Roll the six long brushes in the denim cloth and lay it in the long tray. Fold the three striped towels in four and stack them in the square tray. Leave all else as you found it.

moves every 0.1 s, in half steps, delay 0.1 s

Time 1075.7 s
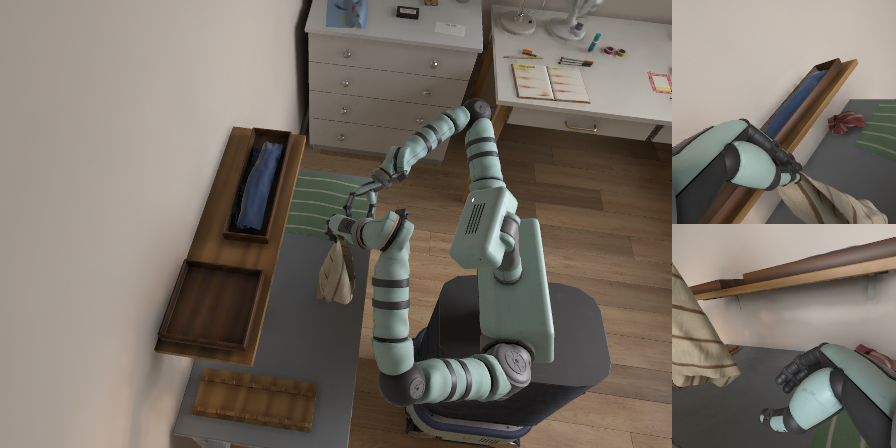C556 R527786449491557418400492505030t513518605i517561605m503560605e615757525 L510733400492598520587517454000t513464605i520460605m503462605e542738321

hold
hold
hold
hold
hold
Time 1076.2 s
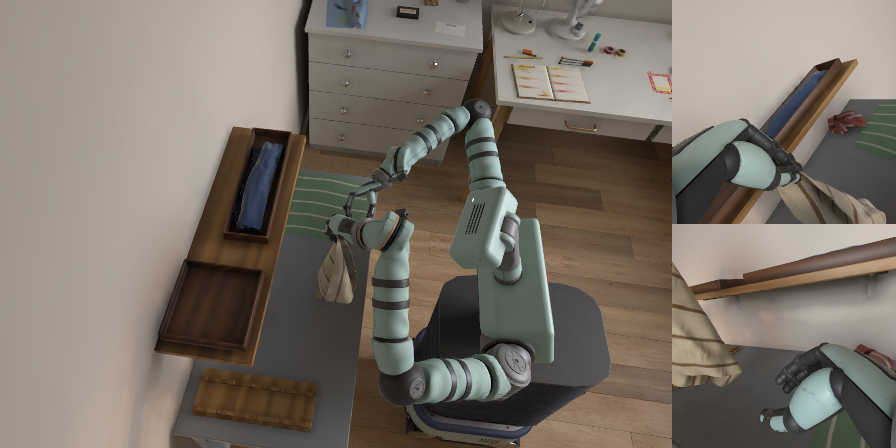C556 R527786449491557418400492505030t513518605i517561605m503560605e615757525 L510733400492598520587517454000t513464605i520460605m503462605e542738321

hold
hold
hold
hold
hold
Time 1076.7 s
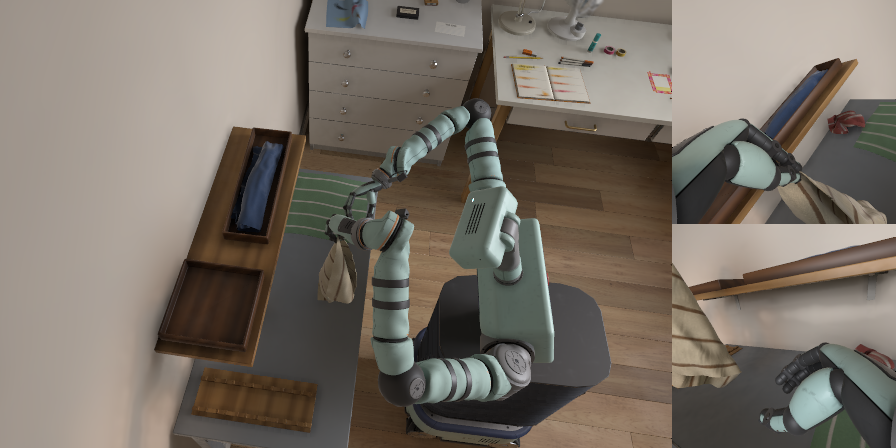C556 R527786449491557418400492505030t513518605i517561605m503560605e615757525 L510733400492598520587517454000t513464605i520460605m503462605e542738321

hold
hold
hold
hold
hold
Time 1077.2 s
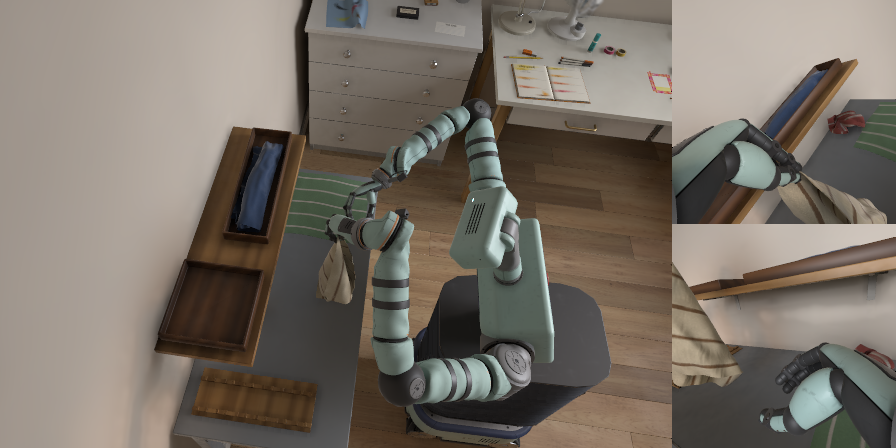C556 R527786449491557418400492505030t513518605i517561605m503560605e615757525 L510733400492598520587517454000t513464605i520460605m503462605e542738321

hold
hold
hold
hold
hold
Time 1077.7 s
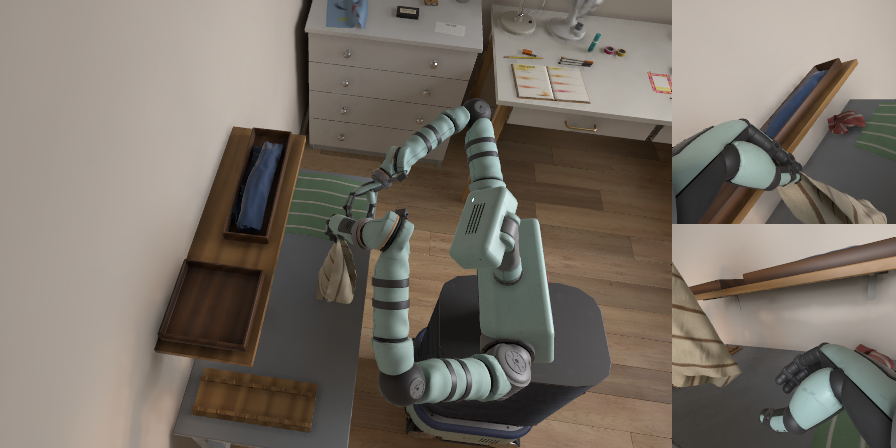C556 R527786449491557418400492505030t513518605i517561605m503560605e615757525 L510733400492598520587517454000t513464605i520460605m503462605e542738321

hold
hold
L500498496500492500500
L498498495500484500500
L498498492500480500500
L496500491500474500500e503492506
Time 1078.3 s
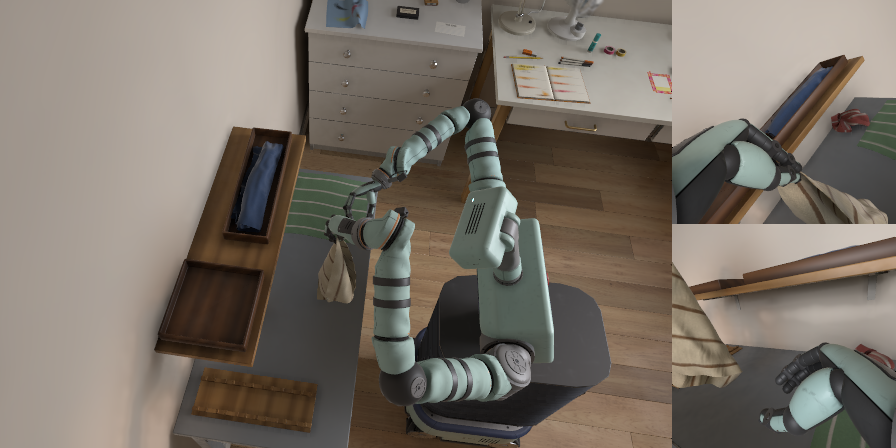C556 R527786449491557418400492505030t513518605i517561605m503560605e615757525 L510733400491598519590517459000t513464605i520460605m503462605e542737321

L495500493500472500500
L495502493500472500500
L495502493499472502500
L494500490499472502500
L496500491500472500500
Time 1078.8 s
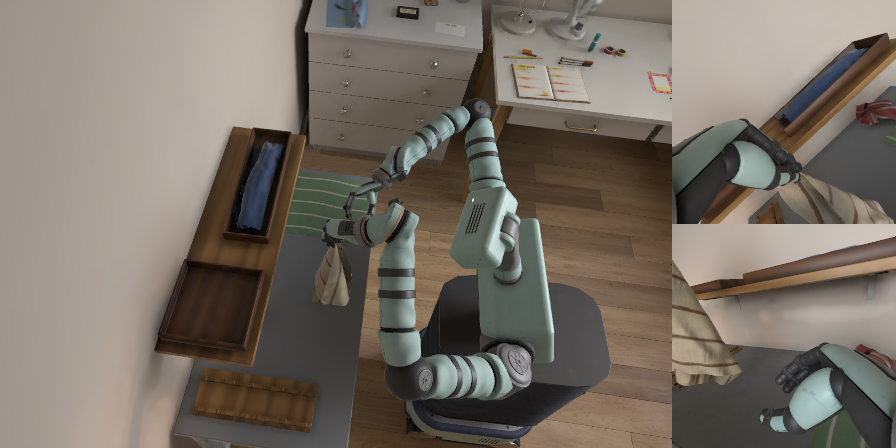C556 R527786449491557418400492505030t513518605i517561605m503560605e615757525 L507734398486598516597517483000t513464605i520459605m503462605e545733322

L496500491502472501500
L495500493500472500500
L495502493500472500500
L495502493499472502500
L493500492499472502500
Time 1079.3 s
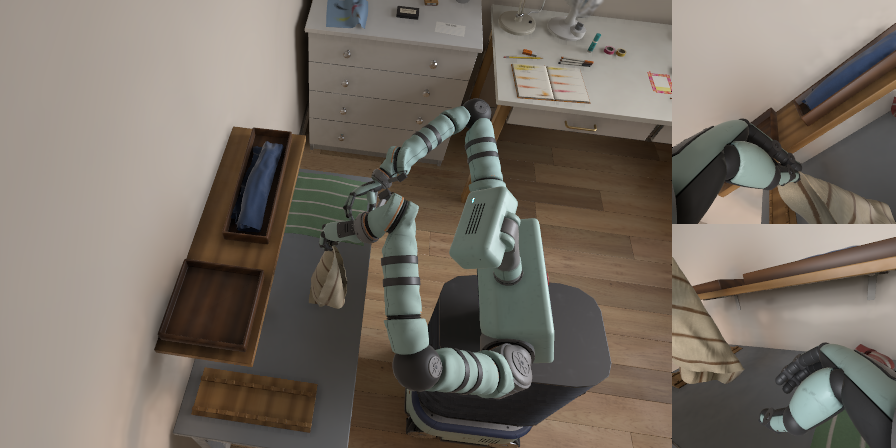C556 R527786449491557418400491505030t513518605i517561605m503560605e615757525 L505736396482598512598517509000t513463605i520459605m503462605e548727325

L493500492500472500500
L496502491500474500500
L496502491500474500500
L495502493500472500500
L495502493500472500500
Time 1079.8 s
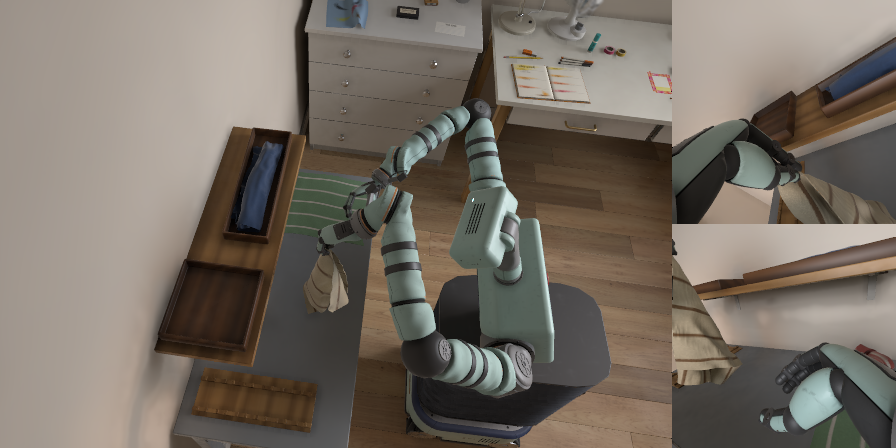C556 R527786449491557418400492505030t513518605i517561605m503560605e615757525 L503737394480598507593517534000t513463605i520459605m503462605e552722330

L495502493499472502500
L495502493499472502500
L493502492502472501500
L493502492502472501500
L495504493500474500500
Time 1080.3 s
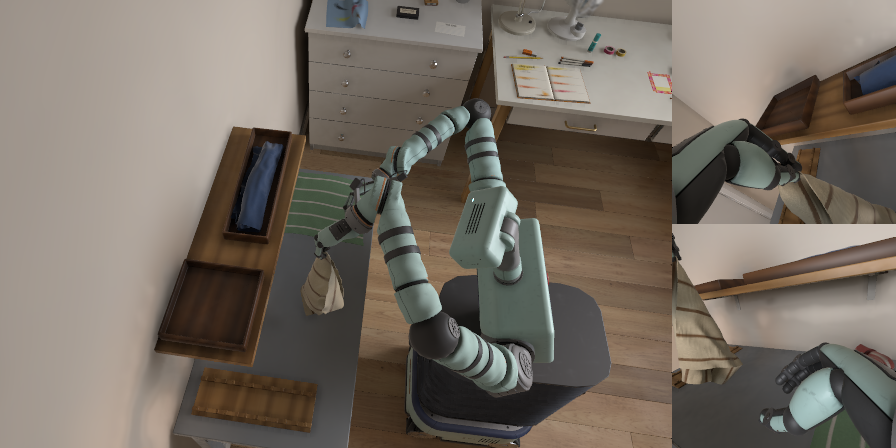C556 R527786449491557418400492505030t513518605i517561605m503560605e615757525 L500738393478598501580517557000t513463605i520459605m503462605e556718338

L497502494500478500500
L498500495499482502500e496504523
L500498496
hold
hold
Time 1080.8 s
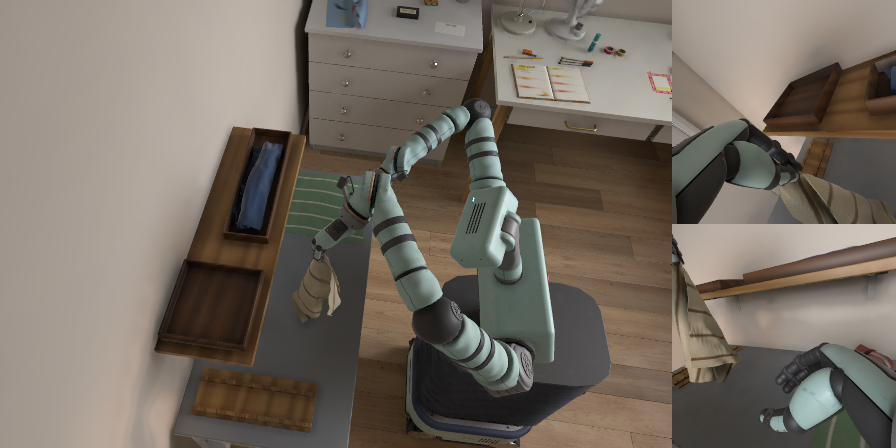C556 R527786449491557418400491505030t513518605i517561605m503560605e615757525 L499739392478598497568518571000t513463605i520459605m503462605e557717343

hold
hold
hold
hold
hold
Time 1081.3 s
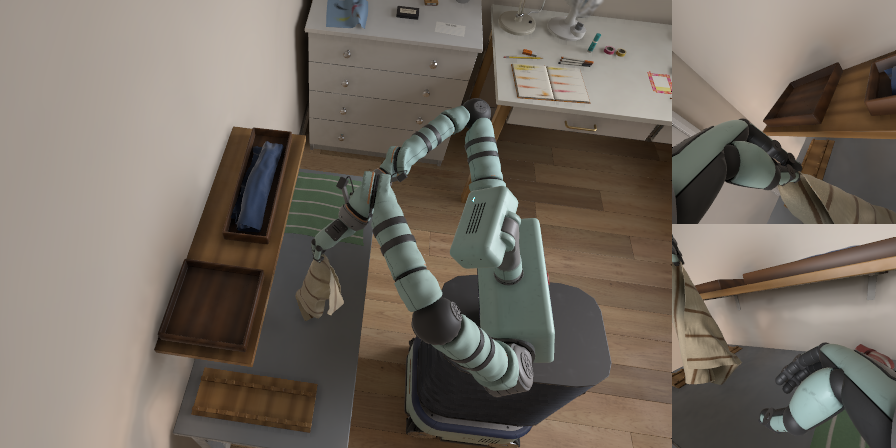C556 R527786449491557418400492505030t513518605i517561605m503560605e615757525 L499739392478598497568518571000t513463605i520459605m503462605e557717343

hold
hold
hold
hold
hold
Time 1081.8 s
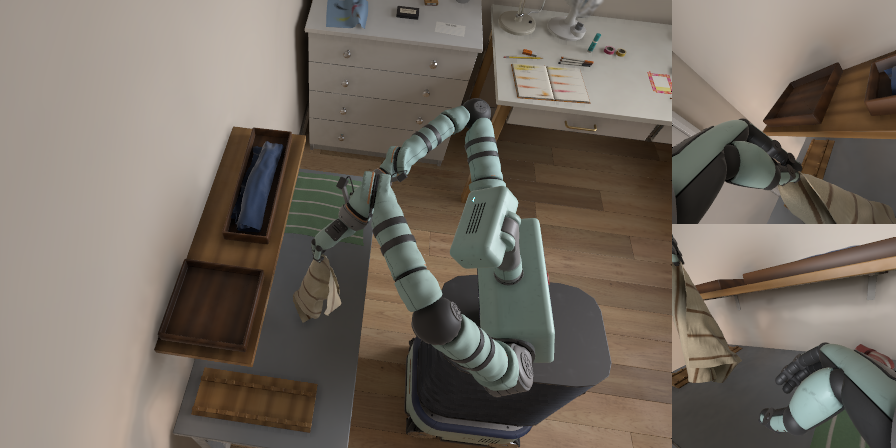C556 R527786449491557418400492505030t513518605i517561605m503560605e615757525 L499739392478598497568518571000t513463605i520459605m503462605e557717343

hold
hold
hold
hold
hold
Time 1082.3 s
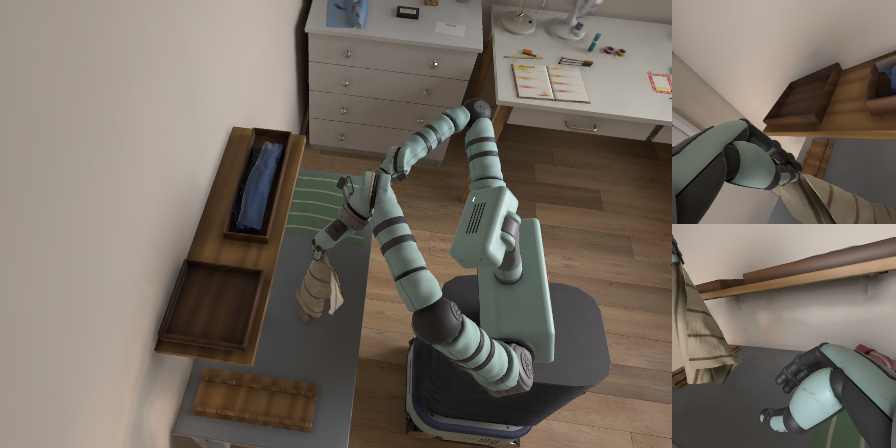C556 R527786449491557418400492505030t513518605i517561605m503560605e615757525 L499739392478598497568518571000t513463605i520459605m503462605e557717343

hold
hold
hold
hold
hold
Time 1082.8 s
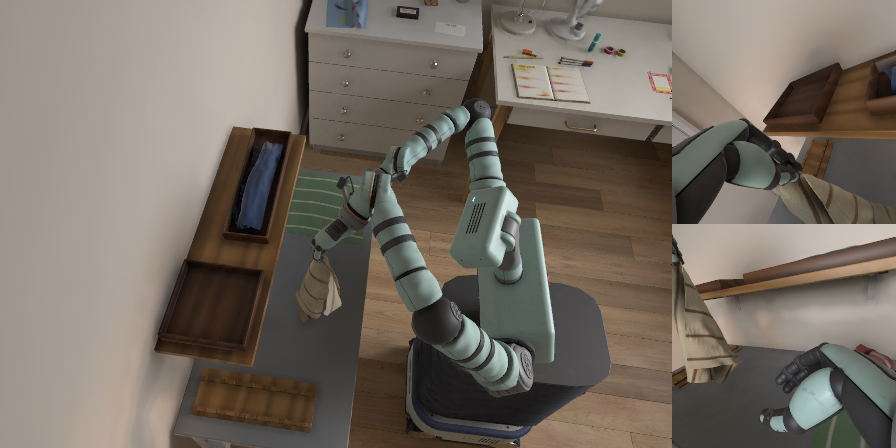C556 R527786449491557418400492505030t513518605i517561605m503560605e615757525 L499739392478598497568518571000t513463605i520459605m503462605e557717343

hold
hold
hold
hold
hold
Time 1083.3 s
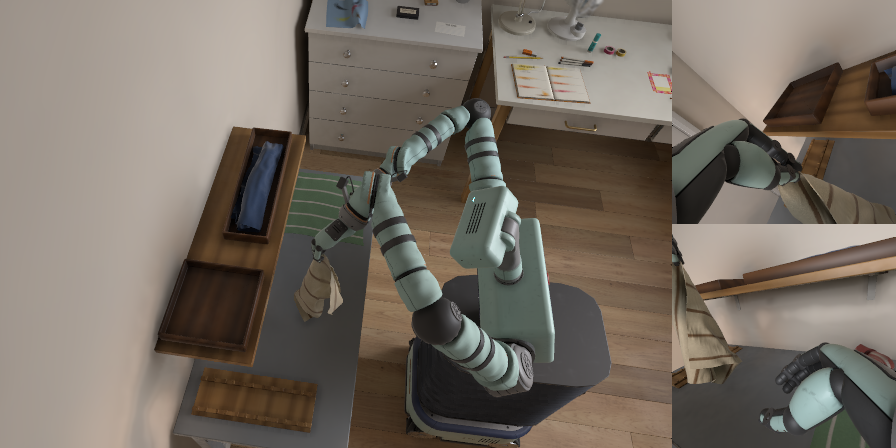C556 R527786449491557418400492505030t513518605i517561605m503560605e615757525 L499739392478598497568518571000t513463605i520459605m503462605e557717343

hold
hold
hold
hold
hold
hold
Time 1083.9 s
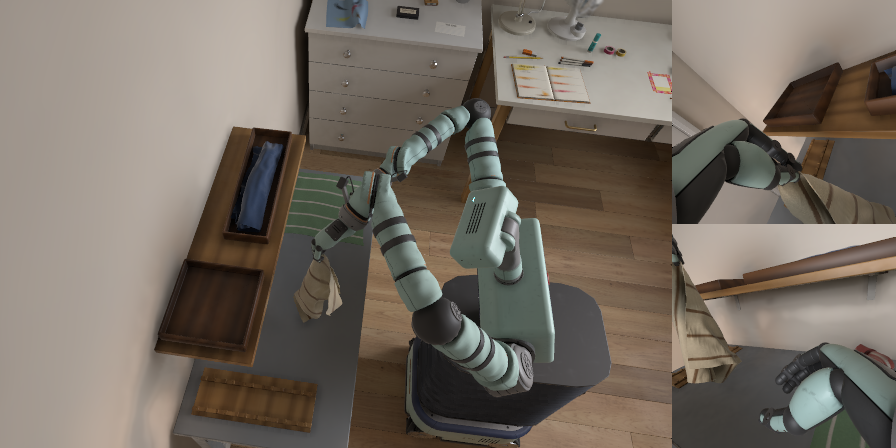C556 R527786449491557418400492505030t513518605i517561605m503560605e615757525 L499739392478598497568518571000t513463605i520459605m503462605e557717343

hold
hold
hold
hold
R500496496 L506498497500506500500
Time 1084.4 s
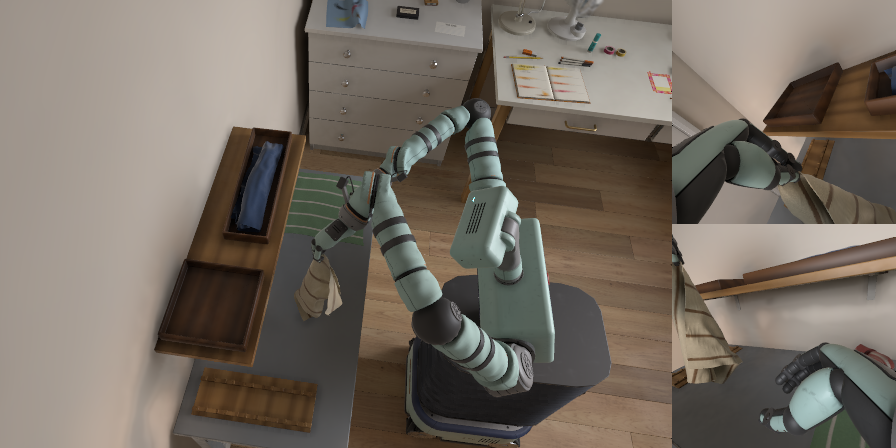C556 R527786449491557418400492505030t513518605i517561605m503560605e615757525 L499739392478598497568518571000t513463605i520459605m503462605e557717343

R497496494498498499500 L509498496498516499500
R494496490498496499500 L510498494498524499500
R492496489498496499500 L510498494498530499500
R491496488498496499500 L512496495498532499500
R491496488498494499500 L514496496498532499500
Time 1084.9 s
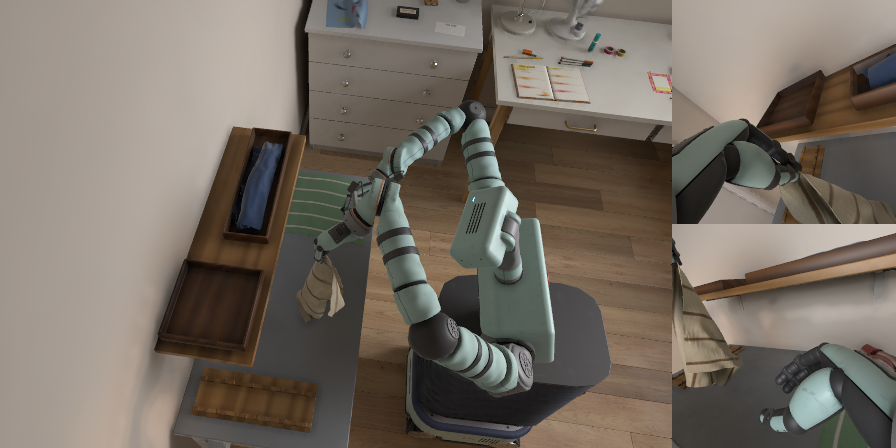C556 R525785447494556417400493502030t513518605i517561605m503560605e612759526 L501740391478598500581518555000t513463605i520459605m503462606e555718337

R492494489498494499500 L514496496497532498500
R492494489497496498500 L514496496497532498500
R492496489497496498500 L515498494498532499500
R492496489498494499500 L513498493498532499500
R491496488498494499500 L512496495498530499500
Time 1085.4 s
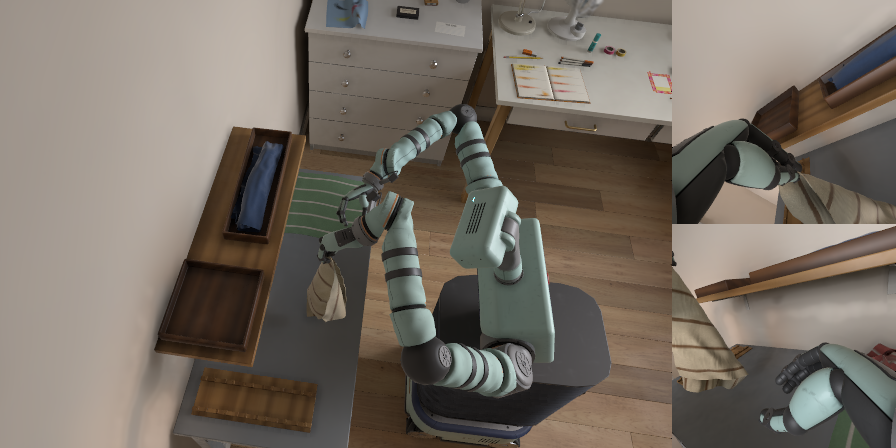C556 R522785444500554416400494497030t513518605i517561605m503560605e605764526 L504739391480598504595519525000t513463605i520460605m503461606e551724325

R491496488498496499500 L514496496498530499500e480532478
R492496489498496499500 L514498496497532498500
R492496489498496499500 L512498495497532498500
R491494488498496499500 L512496495498532499500
R491496488497496498500 L514498496498532499500
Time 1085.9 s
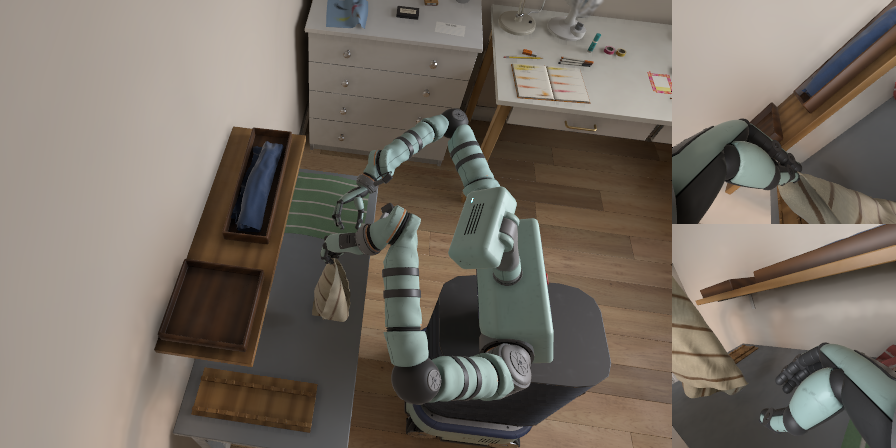C556 R520785442504552415400495493030t513518605i517561605m503560605e601767526 L507739390482598507598518498000t513463605i520460605m503461606e547730320

R492498489497494498500 L514498496498532499500
R492496489498494499500 L514496496498532499500
R491496488498496499500 L514496496497532501500
R491496488497496501500 L512498495497532501500
R491496488498496499500 L512498495497532501500
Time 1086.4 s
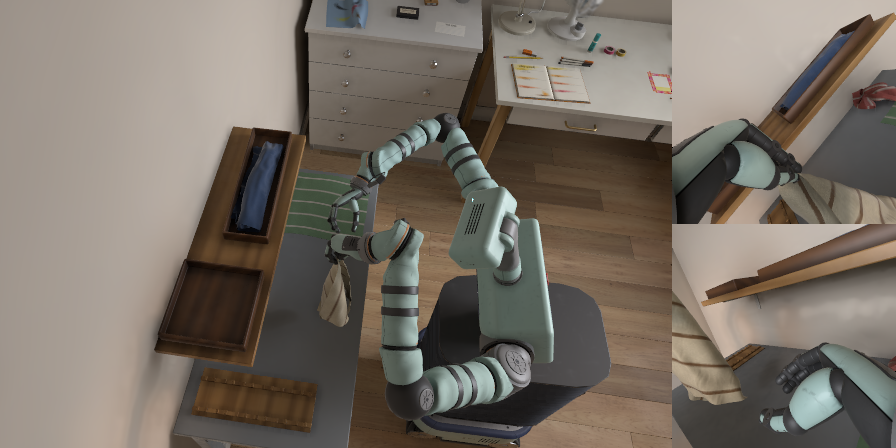C556 R517785439509550414401497488030t513518605i517561605m503560605e595771525 L510739390484598509593518468000t512463605i520460605m503461606e545737314

R492498486498496499500 L514496496497532501500
R491496488498496499500 L514496496497532501500
R491496488498494499500 L514498496499532502500
R491496488498494499500 L514498496499532502500e486530497
R492498486497496498500 L514498496498530503500e485532498
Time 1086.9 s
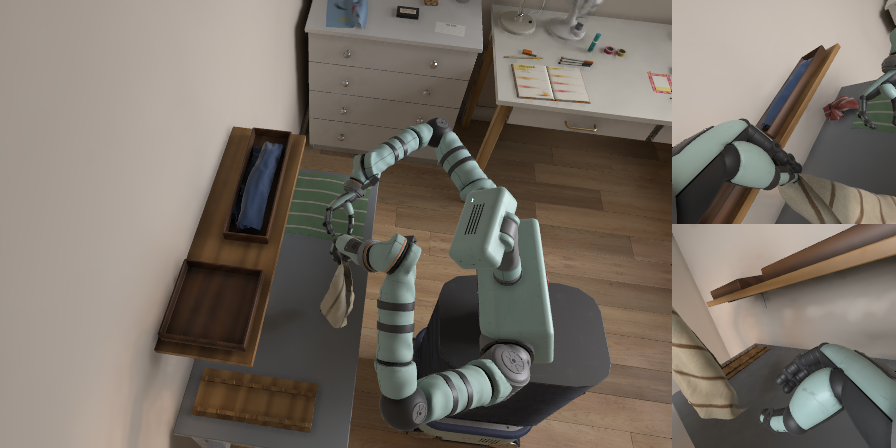C556 R514784436513548414401498483030t513518605i517561605m503560605e590775523 L513739389486598512579518441000t512463605i520461605m503460606e543743311

R491498488497496498500 L514498496498532503500
R492498489498496499500 L514498496499532502500
R491498488498496499500 L514498496499532502500
R491496488498496499500 L513496498498532503500
R492496486498496499500 L513496498498532503500
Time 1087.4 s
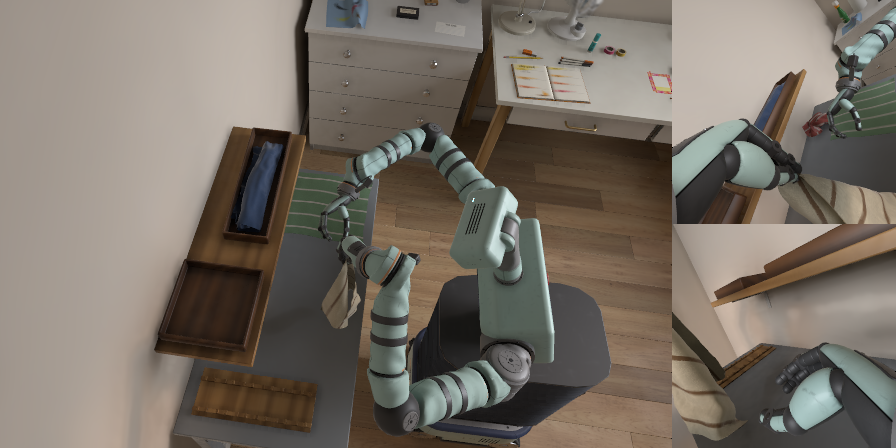C556 R511785433518546413402499479030t513518605i517561605m503560605e585778521 L516739389487598514557519420000t512463605i519461605m503460606e540750310

R492496486498496499500 L514498496497532501500
R491496488498496499500 L514498496497532501500
R491498488498496499500 L514496496498532503500
R491498488498494499500 L514496499498532503500
R491496488498494499500 L514496499498530503500
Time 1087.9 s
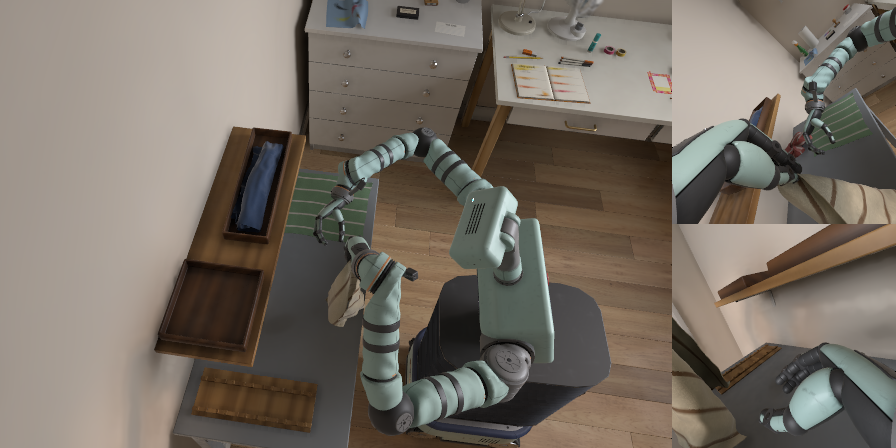C556 R508785430522544413403500475030t513518605i517561605m503560605e579780518 L519739388489598516530519406000t512463605i519461605m503460606e538754311

R491496488498496499500 L514498496499530502500
R492496486498496499500 L514498496499532502500
R492498489 L511498497499526502500
R495498493498498499500 L508496498499520502500
R497496496 L507496499499512502500
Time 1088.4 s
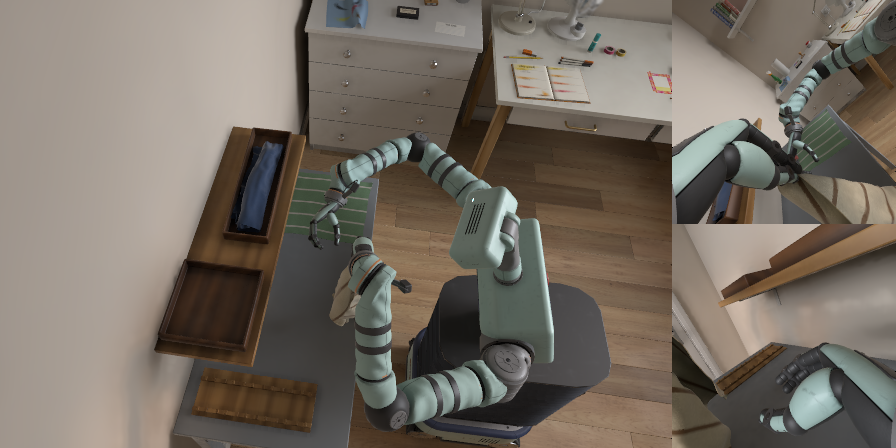C556 R505785427526543414404500471030t513518605i517561605m503560605e575783515 L522739388492598517504518402000t512463605i519461604m502460606e536756313

hold
hold
hold
hold
hold
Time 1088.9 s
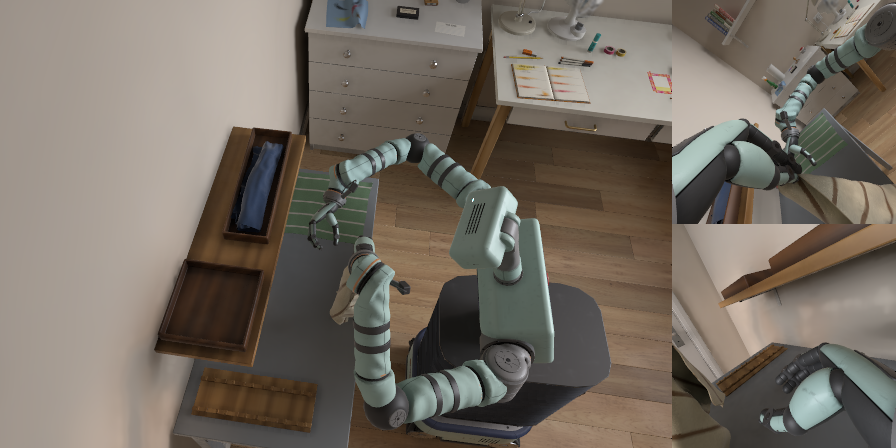C556 R505784427527542413404500471030t513518605i517561605m503560605e574783514 L522739388492598517500517402000t512463605i519461604m503460606e536756314

hold
hold
hold
hold
hold
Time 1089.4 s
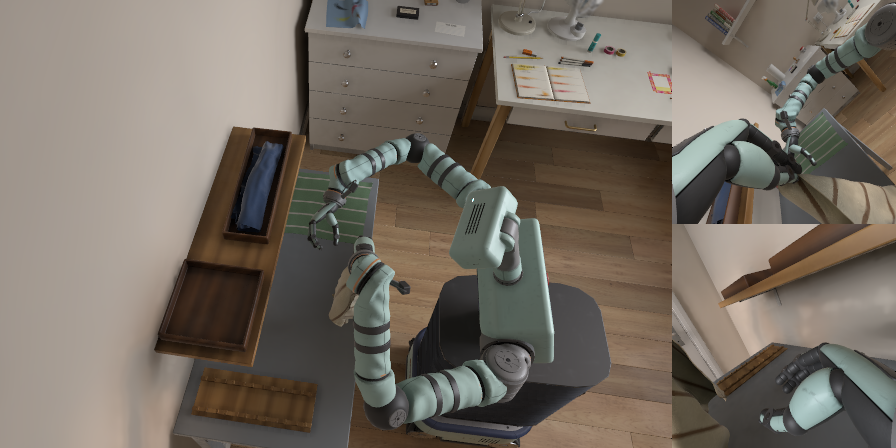C556 R505784427527542413404500471030t513518605i517561605m503560605e574783514 L522739388492598517500517402000t512463605i519461604m503460606e536756314

hold
hold
hold
hold
R509498489500504500500
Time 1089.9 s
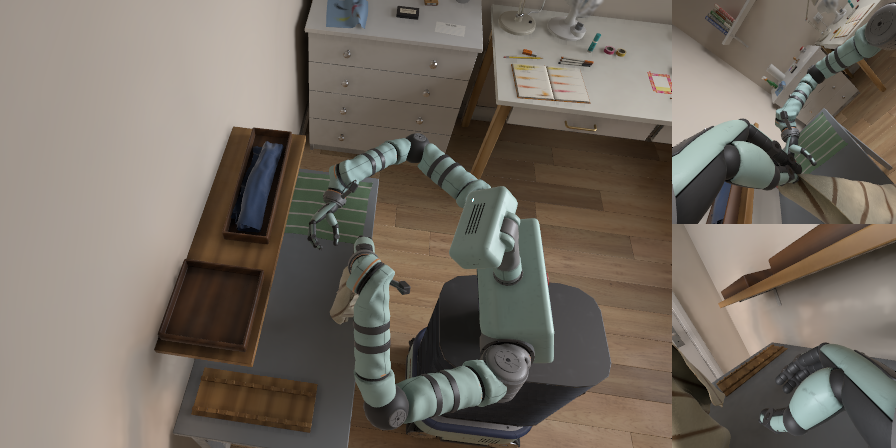C556 R505784427527542413404500471030t513518605i517561605m503560605e574783514 L522739388492598517500517402000t512463605i519461604m503460606e536756314

R513498477500510500500
R516498470499514502500e503476504
R519496465499516502500
R520498463500518500500
R519498462500518500500
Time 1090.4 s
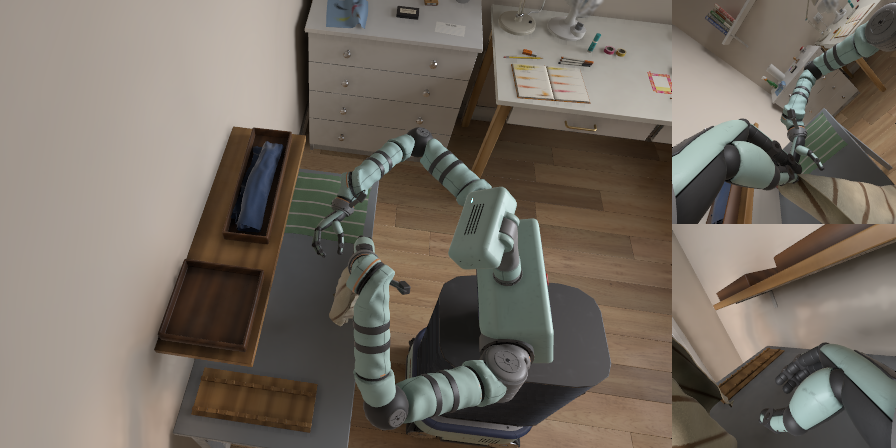C556 R508785420517542411402500482030t513518605i517561605m503560605e575778515 L522739388492598517500517402000t512463605i519461604m503460606e536756314

R521498462500518500500
R521498462498518499500
R520500461498518499500
R515502460500518500500
R511500460499514502500
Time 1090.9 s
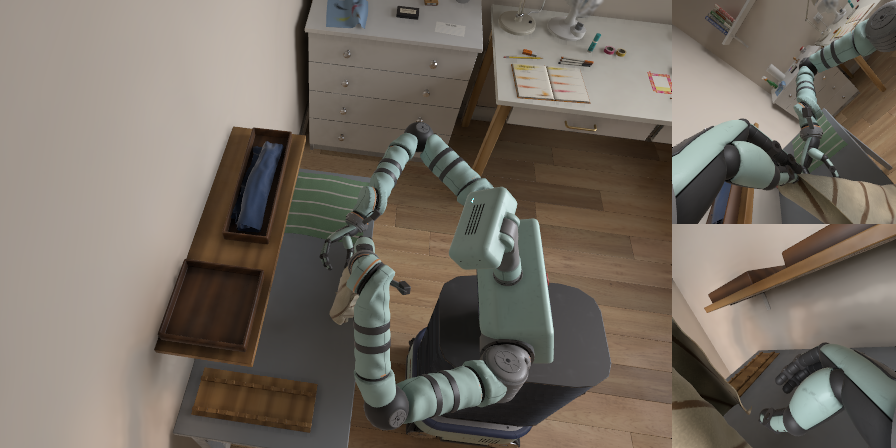C556 R512785409502541409400501498030t513518605i517561605m503560605e574770513 L523739388492598517500517402000t512463605i519461604m503460606e536756314

R506502460
R502506460
R499506461500502500500
R497508460
R496510461
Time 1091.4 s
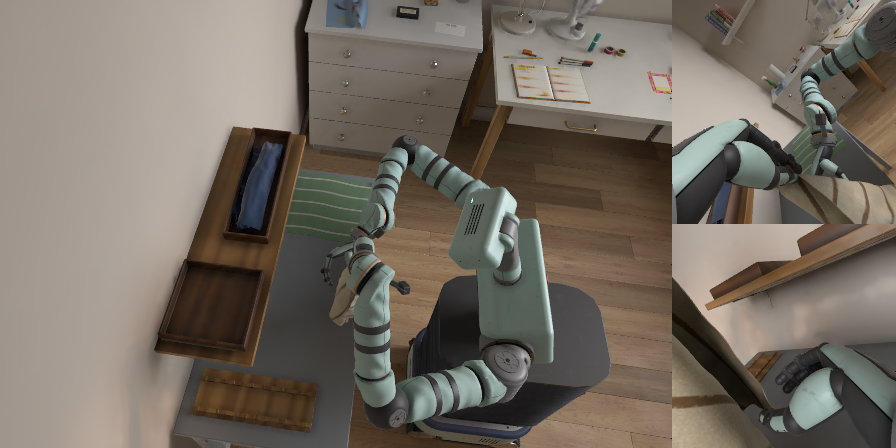C556 R512787398497541409400500503030t513518605i517561605m503560605e565778507 L522739388492598517500517402000t512463605i519461604m503460606e536756314

R497508469e478512474
R499504477
R501500487
hold
hold
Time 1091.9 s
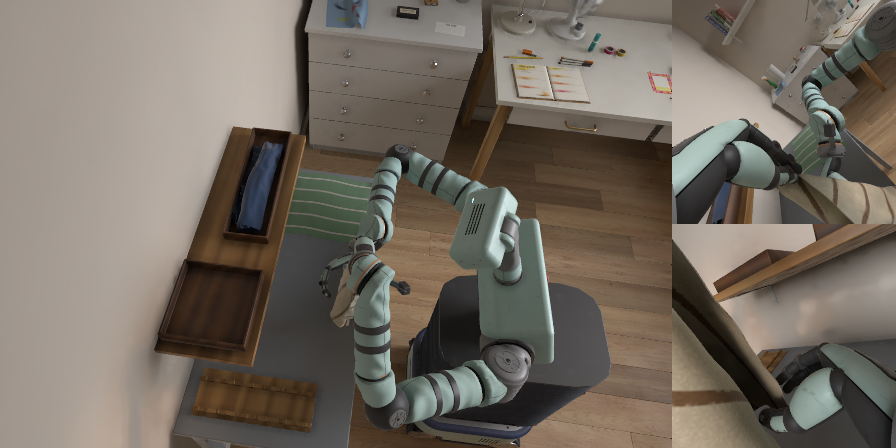C556 R511790392497541409400500503030t513518605i517561605m503560605e560781500 L522739388492598517500517402000t512463605i519461604m503460606e536756314

hold
hold
hold
hold
hold
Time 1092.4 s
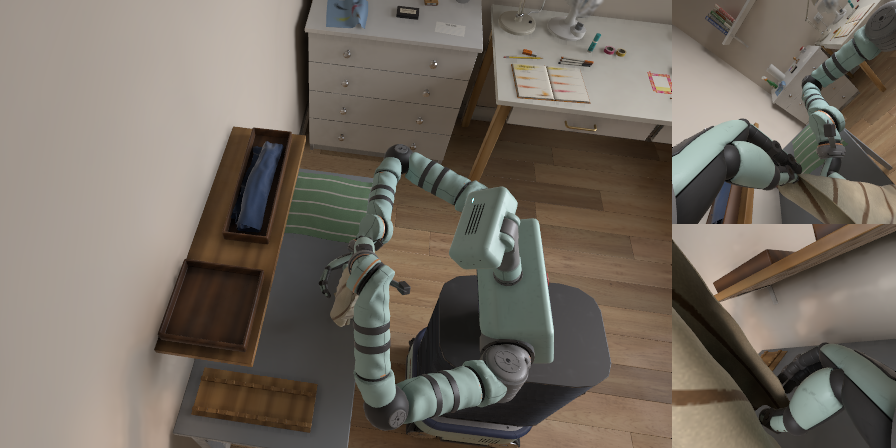C556 R511790392497541409400500504030t513518605i517561605m503560605e560781500 L522739388492598517500518402000t512463605i519461604m503460606e536756314

hold
hold
hold
hold
R504498497t500506500i501496500m500495500
hold
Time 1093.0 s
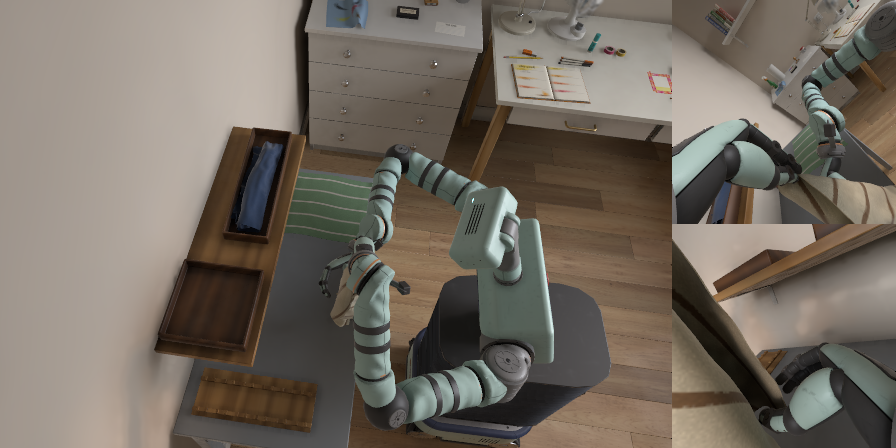C556 R511790392497541409400500504030t513518605i517561605m503560605e560781500 L522739388492598517500517402000t512463605i519461604m503460606e536756314

R504496497
Rt500505500i500496500m500495500
Rt500504500i500496500m500495500
Rt500504500
Rt500504500i500496500m500495500
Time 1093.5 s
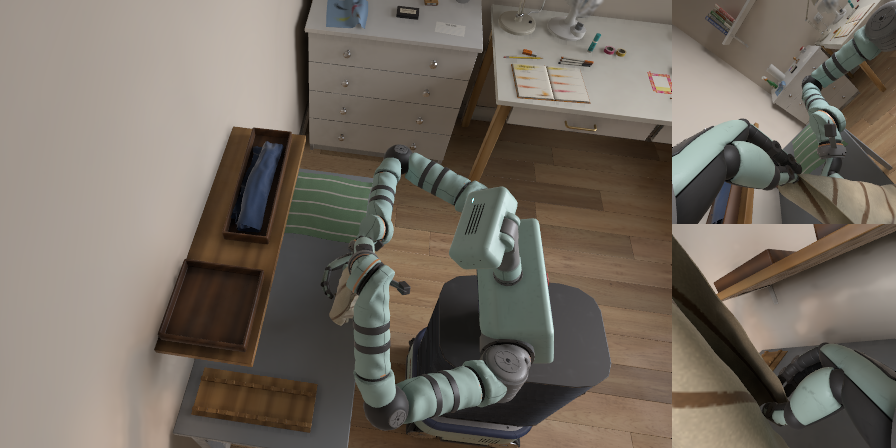C556 R511790391497541409400500504016t513525605i518555605m503553605e559781500 L522739388492598517500518402000t512463605i519461604m503460606e536756314

Rt500505500i500496500m500495500
Rt500505500i500496500m500495500
Rt500505500i500496500m500495500
Rt500505500i500496500m500495500
Rt500505500i500496500m500496500
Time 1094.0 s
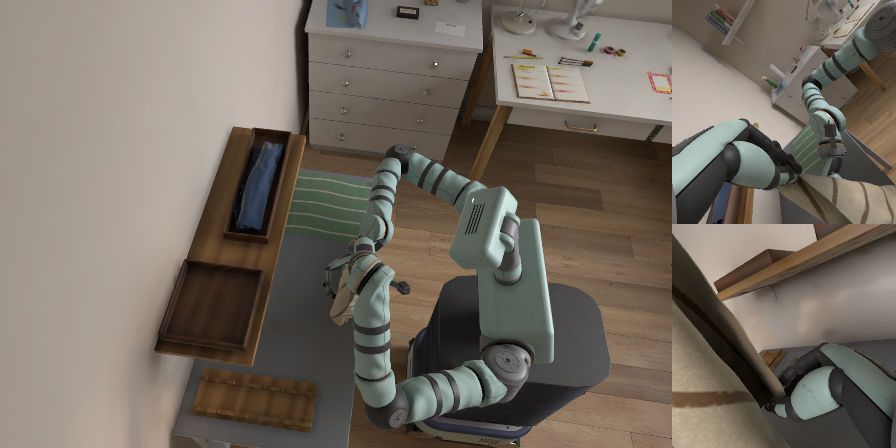C556 R511790391497541409400500504004t513532605i518549605m503546605e559781500 L522739388492598517500517402000t512463605i519461604m503460606e536756314

Rt500505500i500495500m500495500
Rt500506500i500495500m500495500
Rt500507499i500494499m500495499
Rt500505499i499493499
Rt500504499i499493498
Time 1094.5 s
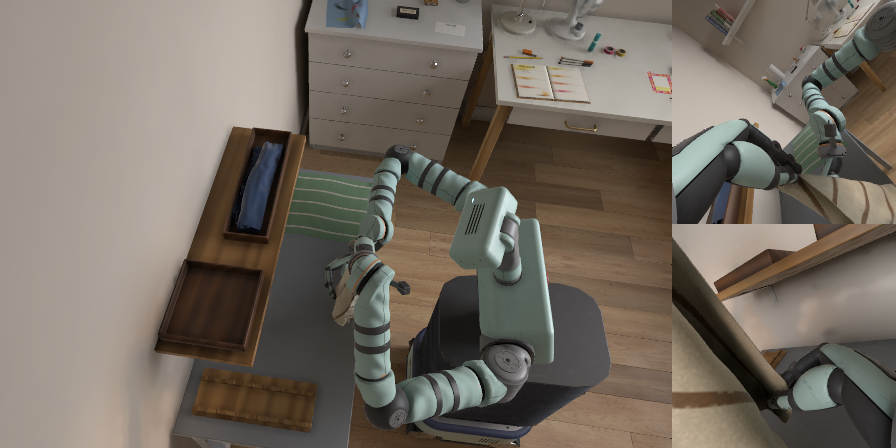C556 R511790391497541409400500504000t513534606i519546606m503541607e559781500 L522739388492598517500517402000t512463605i519461604m503460606e536756314

Rt500510497i499496498
Rt501517495i499492497m501494497
Rt502523492i498489495m501493496
Rt502524491i498487495m501492496
hold
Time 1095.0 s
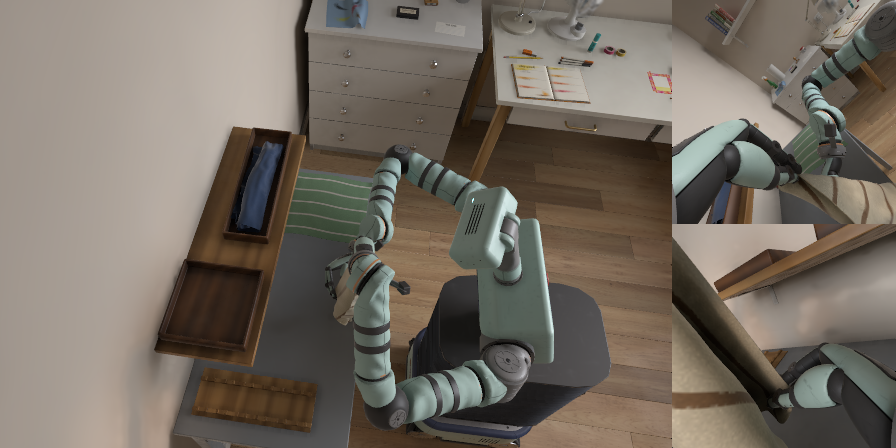C556 R511790391497541409400500504000t513536606i517545606m502541606e559781500 L522739388492598517500517402000t512463605i519461604m502460606e536756314

hold
Ri500486494
hold
hold
hold
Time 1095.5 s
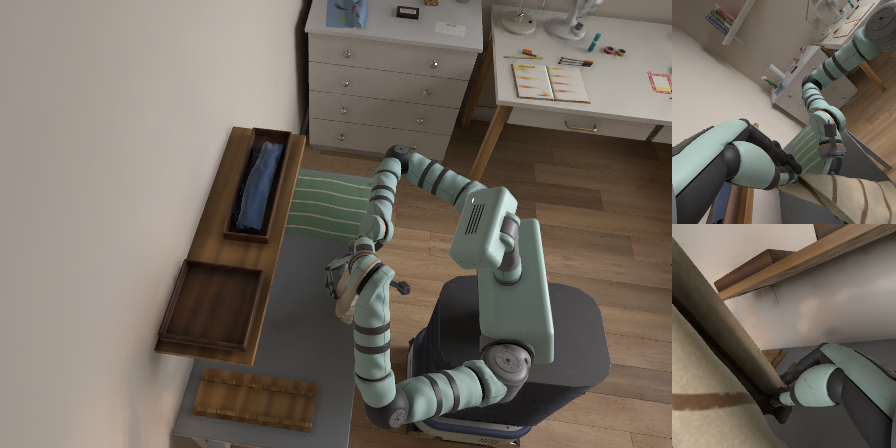C556 R512790391497541409400500504000t512536605i519544606m502540606e559781500 L522739388492598517500517402000t512463605i519461604m502460606e536756314

Ri497489495
hold
hold
hold
hold
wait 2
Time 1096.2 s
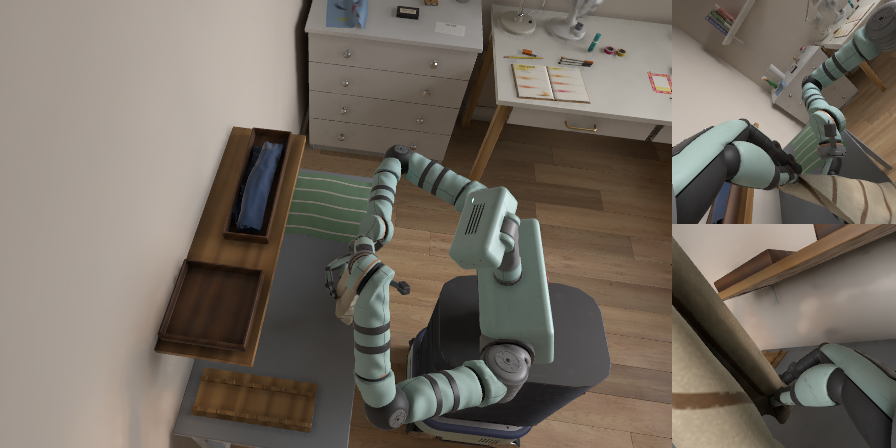C556 R511790391497541409400500504000t512537605i519544606m502540606e559781500 L522739388492598517500518402000t512463605i519461604m502460606e536756314

hold
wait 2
R499494502503494502500 L506498501
R496488507510490503500 L507500504499502502500
R491482511516486504500 L510502508497502501500
R489480512519482506500 L513502510497502501500
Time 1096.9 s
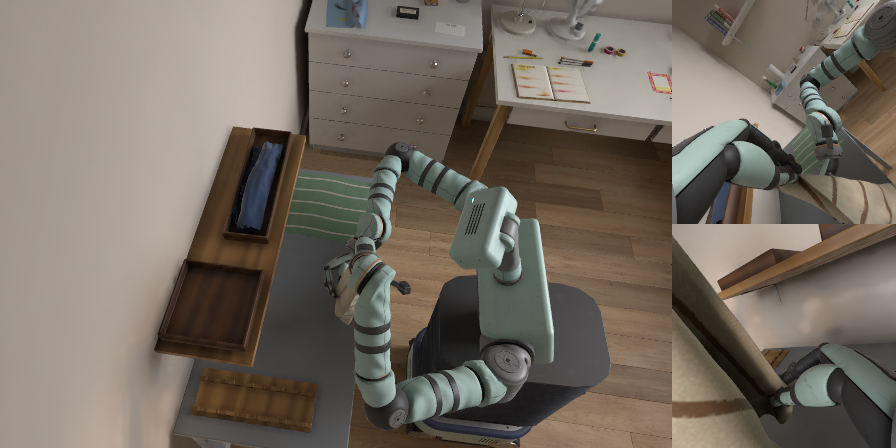C556 R511789392500544410400499500000t512537605i519544606m502540606e560778501 L523740388491598517500517401000t512463605i519461604m503460606e536756314

R486478513522480505500 L513504510498502503500
R486476513522480505500 L513504510498504503500e493510512
R486474513521482507500 L513504510e492510514
R488476514521480507500 L512504511497502501500
R488478514522480505500 L512504511497502501500
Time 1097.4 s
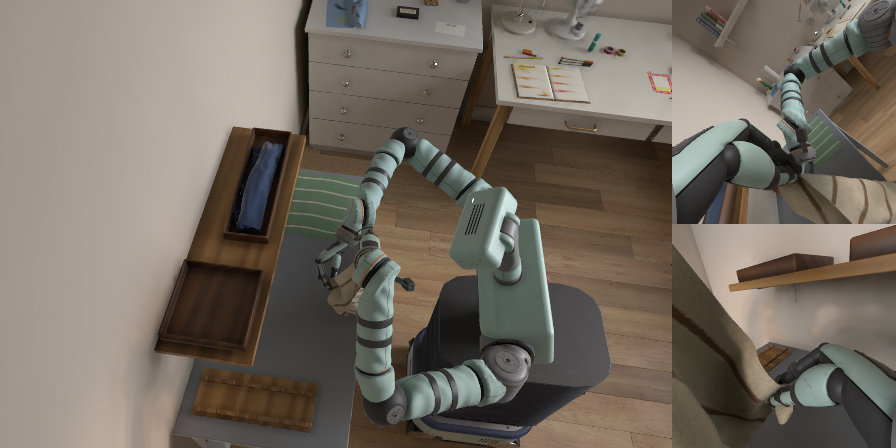C556 R507784396512561421402495482000t512537605i519544606m502540606e561761500 L526741391490598515497515401000t512463605i519461604m503460606e535757316

R489476512522480505500 L513504510498504503500
R490478510521480507500 L513504510498504503500
R490478510521480507500 L513504510
R489478512522480505500 L512506511497502501500
R489478512521480507500 L512506511497504501500
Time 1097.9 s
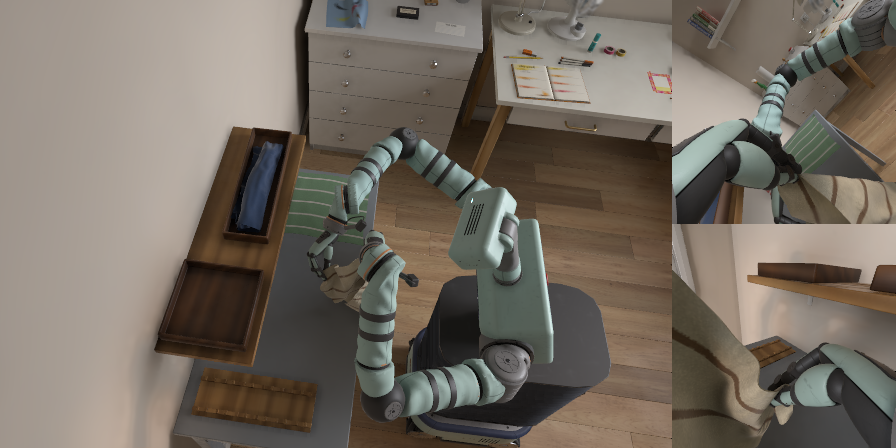C556 R503779400521576438407496463000t512537605i519544606m502540606e559759496 L528743394489598514495513401000t512463605i519461604m503460606e535757318

R490478513521480507500 L514504512499504502500
R492478514521480507500 L514504512499502502500
R493478512520480509500 L514506512496502503500
R493478512518482512500 L513506514
R493480512516482516500 L513506514497502501500
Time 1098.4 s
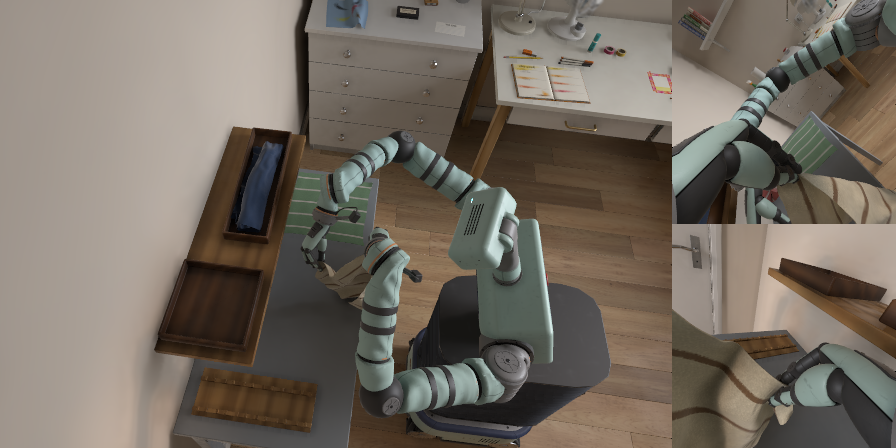C556 R500774405526588459417499445000t512537605i519544606m502540606e556755489 L531746397488599511492510401000t512463605i519461604m503460606e534757320

R495480513514482519500 L513506514497502501500
R495480513512482520500 L512506516499502502500
R497482514513480518500 L512506516499502502500
R497480514514480519500 L513506514497502501500
R498480512514482519500e499490490 L513506514497502501500
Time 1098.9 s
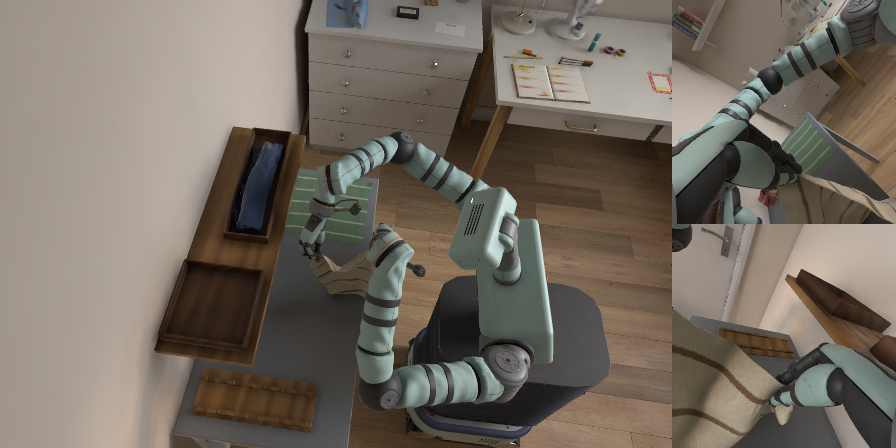C556 R498770409516596475429494430000t512538605i519544606m502540606e555754487 L534748402487599509490508401000t512463605i519461604m503460606e533757323

R497480514513482518500e503488495 L512506516496502503500
R498480515512482520500e498494495 L514506517
R498482515513482521500 L514508517
R497482514514482519500 L511506517499502502500
R497482514513482518500 L512508516496502503500
